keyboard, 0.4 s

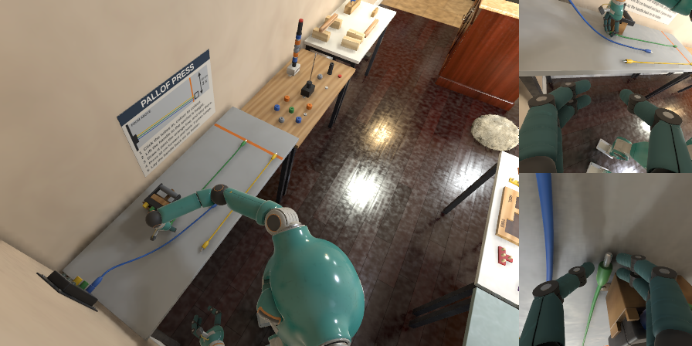R -405 1384 639, -3 96 28, -94 -12 30, 30, tips 0 -24 145, 12 23 147, -12 23 147. L -156 1242 216, -39 52 76, 75 -30 59, 40, tips 0 29 145, 12 -28 146, -12 -28 146. Base. Camera 1405, 4 81 58, 100 -4 0

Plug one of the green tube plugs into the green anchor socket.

R> f1 w1 x5 thumb 0 4 1 index 0 -4 0 middle 0 -5 0
